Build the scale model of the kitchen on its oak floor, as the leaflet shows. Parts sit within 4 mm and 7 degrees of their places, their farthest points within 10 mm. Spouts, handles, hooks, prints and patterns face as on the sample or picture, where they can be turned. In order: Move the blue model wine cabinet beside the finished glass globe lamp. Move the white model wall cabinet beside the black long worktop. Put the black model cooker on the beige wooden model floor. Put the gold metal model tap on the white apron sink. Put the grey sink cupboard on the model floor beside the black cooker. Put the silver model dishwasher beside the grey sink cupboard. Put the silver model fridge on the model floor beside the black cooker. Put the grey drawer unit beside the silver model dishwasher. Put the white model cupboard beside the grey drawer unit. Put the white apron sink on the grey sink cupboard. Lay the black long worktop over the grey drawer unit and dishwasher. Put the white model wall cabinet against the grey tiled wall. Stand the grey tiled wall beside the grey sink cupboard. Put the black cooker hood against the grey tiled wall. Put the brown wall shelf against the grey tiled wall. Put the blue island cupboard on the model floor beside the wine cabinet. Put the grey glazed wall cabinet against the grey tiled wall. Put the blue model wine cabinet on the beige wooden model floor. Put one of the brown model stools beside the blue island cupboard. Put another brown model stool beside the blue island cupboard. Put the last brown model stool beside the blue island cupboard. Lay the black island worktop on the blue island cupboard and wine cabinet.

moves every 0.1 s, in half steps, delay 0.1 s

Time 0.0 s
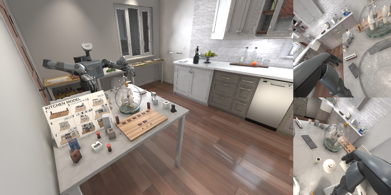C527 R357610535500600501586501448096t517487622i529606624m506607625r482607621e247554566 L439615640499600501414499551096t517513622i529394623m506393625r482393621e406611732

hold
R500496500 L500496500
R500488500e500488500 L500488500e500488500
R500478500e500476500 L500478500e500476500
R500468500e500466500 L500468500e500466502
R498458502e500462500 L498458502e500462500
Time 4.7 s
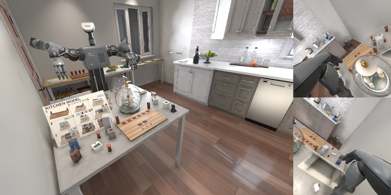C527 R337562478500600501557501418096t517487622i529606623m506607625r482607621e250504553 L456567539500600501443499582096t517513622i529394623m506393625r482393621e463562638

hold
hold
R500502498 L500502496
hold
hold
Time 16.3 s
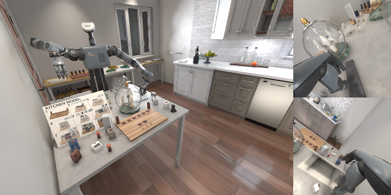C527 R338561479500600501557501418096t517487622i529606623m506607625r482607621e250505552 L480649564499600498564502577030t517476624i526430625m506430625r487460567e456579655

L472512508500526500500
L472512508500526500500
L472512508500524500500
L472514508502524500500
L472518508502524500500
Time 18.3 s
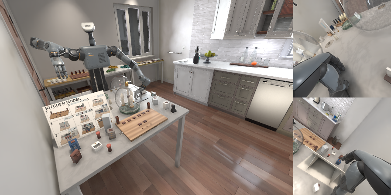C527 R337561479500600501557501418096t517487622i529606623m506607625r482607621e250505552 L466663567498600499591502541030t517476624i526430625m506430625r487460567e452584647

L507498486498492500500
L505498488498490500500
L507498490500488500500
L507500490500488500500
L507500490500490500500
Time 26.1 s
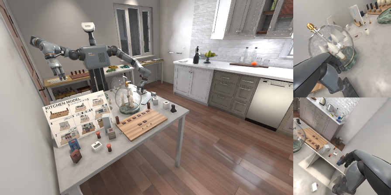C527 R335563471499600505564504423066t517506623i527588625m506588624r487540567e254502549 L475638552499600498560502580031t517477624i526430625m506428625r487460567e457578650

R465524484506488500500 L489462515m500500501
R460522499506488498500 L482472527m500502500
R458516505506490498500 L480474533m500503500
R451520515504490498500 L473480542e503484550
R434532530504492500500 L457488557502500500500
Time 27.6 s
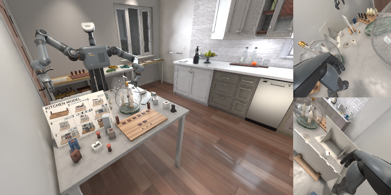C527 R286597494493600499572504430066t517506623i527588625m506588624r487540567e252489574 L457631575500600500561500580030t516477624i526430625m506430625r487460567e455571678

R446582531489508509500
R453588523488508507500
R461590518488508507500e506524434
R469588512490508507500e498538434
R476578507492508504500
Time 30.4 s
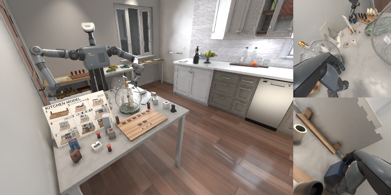C527 R271655502483598486563500422066t517506623i527588625m506588624r487540567e247522546 L457631575500600500561500580030t516477624i526430625m506430625r487460567e455571678

R498500496500494500500i500496500m500495500
Rt500505500i500496500m500495500
Rt500504500i500496500m500495500
Rt500504500i500495500m500495500
Rt500504500i500495500m500495500
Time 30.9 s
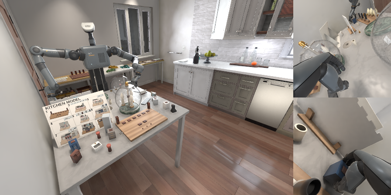C527 R270655501484598486565500424051t517513623i527582625m506580624r487540567e247522546 L457631575500600500561500580030t516477624i526430625m506430625r487460567e455571678

Rt500504500i500495500m500495500
Rt500499500i500495500m500501500
Rt500507499i500497499m500497499r500500499
Rt501516498i500494499m500494498r500500497
Rt502523496i499492498m500490497
Ri499491499m500490498r500500497
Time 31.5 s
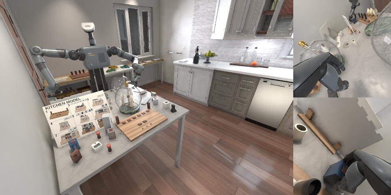C527 R270655501484598486565500424046t517515623i526578625m506577624r487540566e247522546 L457631575500600500561500580030t516477624i526430625m506430625r487460567e455571678

Rt502521496i499489499m500489498r500500497
Rr500500497
R500494500r500500497 L500496500t500503500i500497500m500497500
R500476502 L502478498t500508500i501492500m500492500
R504458504500498500500i499489498r500500497 L506456496t500513500i501487500m500487500
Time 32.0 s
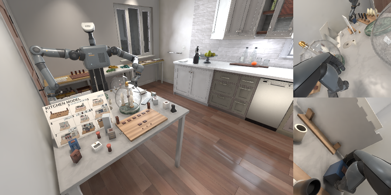C527 R270654501484598486565500424045t517516623i526577625m506577625r487540560e247522546 L457630575499600500561500580033t516478624i526428625m506428625r487460567e455571678

R513450511504490498500 L507436492t500515500i501486500m500485500
R521452519508484496500 L509424487i501490500
R528462526512478493500r500501499 L509412485
R534474530511474491500 L509404483
R536480532511474489500 L509402481
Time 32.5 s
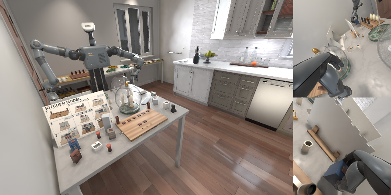C527 R276642506489599490575502434045t517516623i526577625m506577624r487541558e249510550 L460610572500600500561500580065t516494624i527412625m506412625r487460567e458565676

R538484534511474489500r500501499 L509404481
R540484534509472487500 L509412485
R542486535507472488500 L509422487
R545488539507472488500 L507440490
R549488539507472488500 L505458492498500500500
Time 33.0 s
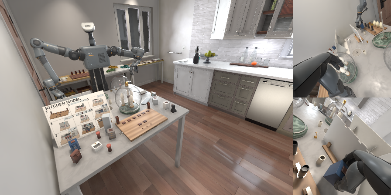C527 R287638516501600498589498455045t517516623i526577625m506577624r487542557e250506551 L462586568500600500561500580066t516494624i527412625m506412625r487460567e463558670

R551488541507472488500 L502478496
R553490541505472486500
R557492541503472486500
R561492540503472486500
R565492542503472486500
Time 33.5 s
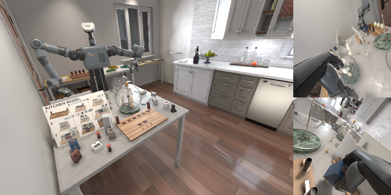C527 R302635527512599505597489480045t517516623i526577625m506577624r487542557e250508550 L463582567500600500561500580066t516494624i527412625m506412625r487460567e464556669

R569492544501472486500
R575492545499472484500
R583494547499474484500
R589496545497476486500
R593496542495476486500
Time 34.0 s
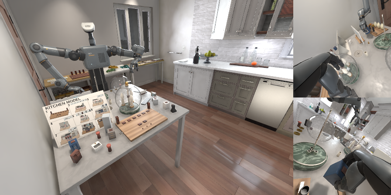C527 R323633540524597510597475506045t517516623i526577625m506577624r487542557e248516548 L463582567500600500561500580066t516494624i527412625m506412625r487460567e464556669

R595496538495478486500
R596496534493482488500
R598496532493486490500
R602496530494488492500
R602498526492490495500 L502500500
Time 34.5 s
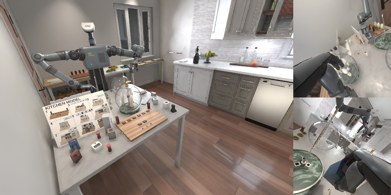C527 R350633550532594509591467524045t517516623i526577625m506577624r487542557e246536544 L463582567500600500561500580066t516494624i527412625m506412625r487460567e464556669

R602498522492492495500
R603498518492494497500
R603498516492496499500
R605496513492498499500
R605496511492500501500e577570475
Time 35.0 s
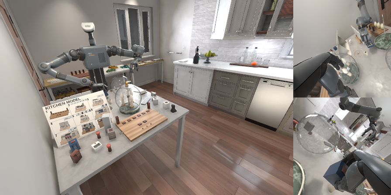C527 R379633556534594504588466533045t517516623i526577625m506577624r487542557e261556533 L463582567500600500561500580066t516494624i527412625m506412625r487460567e464556669

R605498509490502503500e583566481
R603498510490504503500e591554480
R586498505492506502500e581538485
R566498502494504504500e564528492
R536496502e536514498
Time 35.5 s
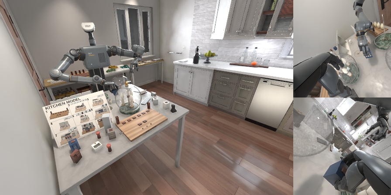C527 R406633558531595495590472533045t517516623i526577625m506577624r487542557e284572527 L463582567500600500561500580066t516494624i527412625m506412625r487460567e464556669

Re508504499
hold
R496500498
hold
hold
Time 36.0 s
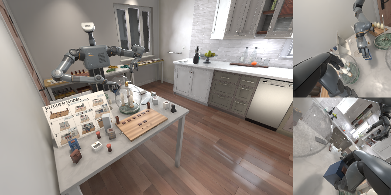C527 R408632558531595495590473533045t517516623i526577625m506577624r487542557e289573526 L463582567500600500561500580066t516494624i527412625m506412625r487460567e464556669

hold
R500500500
L498500500
hold
hold
hold
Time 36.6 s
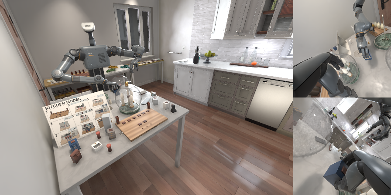C527 R408633558531595495590473533045t517516623i526577625m506577624r487542557e289574526 L463582567500600500561500580066t516494624i527412625m506412625r487460567e464556669

R511498519498502502500
R525498541496504504500
R540498558496504506500
R552498567495506510500
R572498566493508514500e607530517
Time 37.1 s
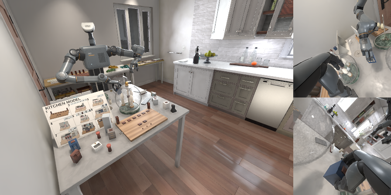C527 R415633567527596492592477531045t517516623i526577625m506577624r487542557e296579528 L463582567500600500561500580066t516494624i527412625m506412625r487460567e464556669

R589500551491508515500e626516520
R597506520491508517500
R598514490491510517500
R590522460491508513500
R575532443493506510500
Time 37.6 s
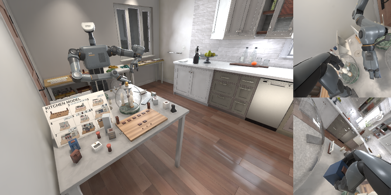C527 R439635573511598482597494525045t517516623i526577625m506577625r487542557e328582535 L463583567500600500561500580066t516494624i527412625m506412625r487460567e464556669

R555544442495506508500
R537550454496504504500
R520546469
R507538484
R500524494
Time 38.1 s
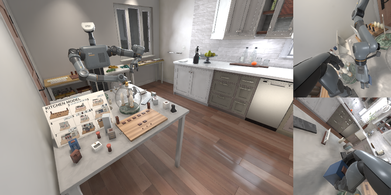C527 R451647562504597478598501522045t517516623i526577625m506577625r487542557e341580541 L463583567500600500561500580066t516494624i527412625m506412625r487460567e464556669

R498510496500500500500
R498502498
hold
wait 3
R498498500
hold
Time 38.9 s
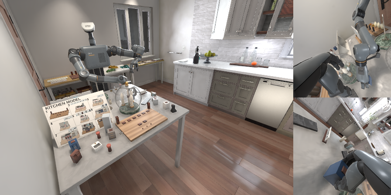C527 R451649561504597478598501522045t517516623i526577625m506577625r487542557e341581542 L463582567500600500561500580066t516494624i527412625m506412625r487460567e464556669

hold
R500512500
R500524502
R500524502
R500516502498500500500
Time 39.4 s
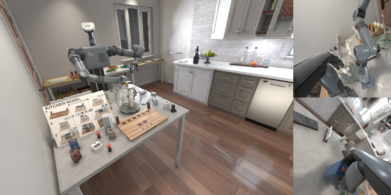C527 R450652561504597477598501522045t517516623i526577625m506577625r487542557e341582543 L463582567500600500561500580066t516494624i527412625m506412625r487460567e464556669

R500510500
R500508500500500500500
hold
hold
hold
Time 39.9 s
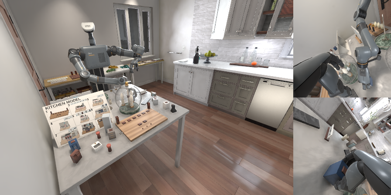C527 R451655561504597477598501522045t517516623i526577625m506577624r487542557e342583545 L463582567500600500561500580066t516494624i527412625m506412625r487460567e464556669

Rt502516497i500492499m500492498r500501500
Rt500506500i500497500m500497500
Rt500499500i500501500m500501500r500499500
Rt500499500i500502500r500499500
Rt500499500i500502500m500502500
Rt500498500i500502500m500503500
Rt500495500i500505500m500506500r500500502
Rt500493500i501507500m500508500r500499505
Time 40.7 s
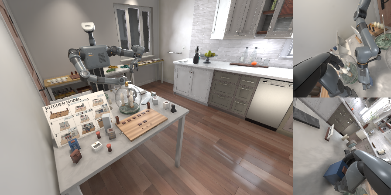C527 R451655561504597477598501522050t517513624i526579625m506579625r487542557e342583545 L463582567500600500561500580066t516494624i527412625m506412625r487460567e464556669

Rt500495500r500499505
Rm500503500r500499506
R500496500r500499505
R500474500r500500504e501486484
R500448500
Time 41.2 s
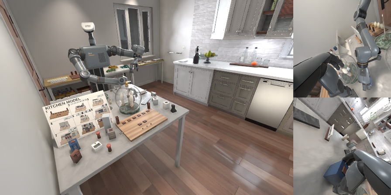C527 R451655562504597477598501522063t516507624i527586625m506587625r487540564e342583544 L463582567500600500561500580066t516494624i527412625m506412625r487460567e464556669

R496428498
R490412499
R476404496502502500500
R459402491
R441410486504502502500e451466449
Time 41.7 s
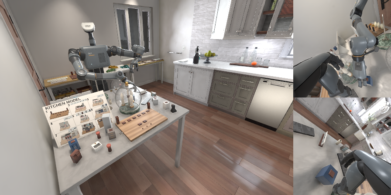C527 R449637561504597477598501522064t516506624i527586625m506587625r487540566e339576535 L463582567500600500561500580066t516494624i527412625m506412625r487460567e464556669

R429422480506502502500e437466450
R416434475508504501500
R408446470508504501500
R406456464508502501500
R403464460508504501500
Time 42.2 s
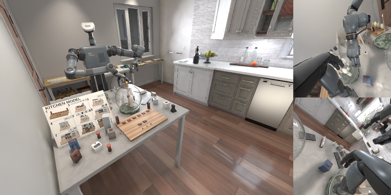C527 R428614555504598483598500519064t516506624i527586625m506587625r487541566e320569523 L463582567500600500561500580066t516494624i527412625m506412625r487460567e464556669

R401474456508504501500
R401480452508504501500
R402484446510504503500e390446499
R406488444510504503500e392438507
R406492440510504501500e395434519
